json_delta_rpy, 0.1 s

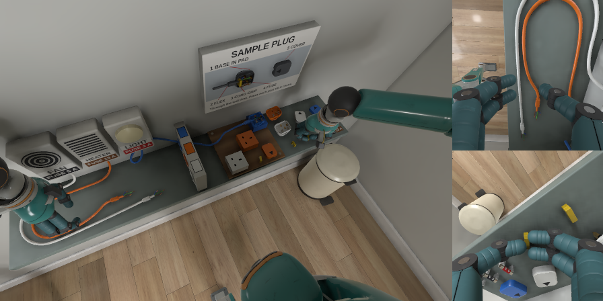R 477 -339 8, 16 -9 -98, 51 86 0, 1, tips 0 -10 129, 12 8 130, -12 7 131. L 445 376 88, 0 0 -100, 100 5 0, 30, tips 0 24 146, 12 -23 147, -12 -23 147. Base. Camera 212 94 633, 43 -21 -88, -35 -93 5

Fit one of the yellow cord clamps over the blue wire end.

{"right": {"position": {"x": 0.0, "y": 0.0, "z": 1.0}, "grip": 0.00}}
